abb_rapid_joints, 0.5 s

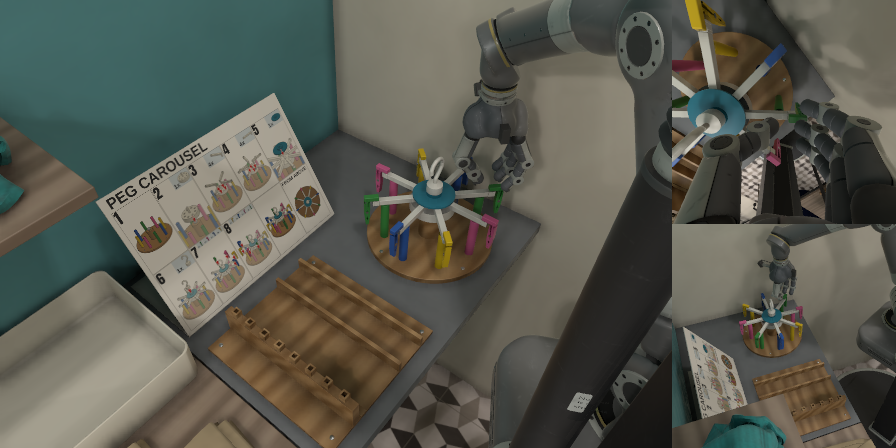R joints -42 18 -17 105 -16 67 78, 515 222 156, 2 -5 -100, 31 -95 6, 20, tips 0 -19 176, 30 30 178, 0 25 179, -30 30 179. Torso joints 678. Base. Camera -338 292 847, 68 20 -71, 24 -97 -4
MoveAbsJ [-42.2,18.5,-17.1,105.1,-15.9,67.4,78.0], vmax, fine, tool0;
g_MoveTo 20.1;
Set_thumb [0.0,-18.8,176.0];
Set_index [30.3,29.5,178.2];
Set_middle [0.0,24.6,178.6];
Set_ring [-30.3,29.8,178.6];
Set_torso [678.5];
Set_base [0.0,0.0,0.0];

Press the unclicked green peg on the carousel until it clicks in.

MoveAbsJ [-38.7,18.2,-16.1,105.6,-10.6,66.9,72.7], vmax, fine, tool0;
g_MoveTo 8.9;
Set_thumb [0.0,-19.4,175.9];
Set_index [30.3,16.7,178.1];
Set_middle [0.0,16.7,178.4];
Set_ring [-30.3,17.2,178.5];
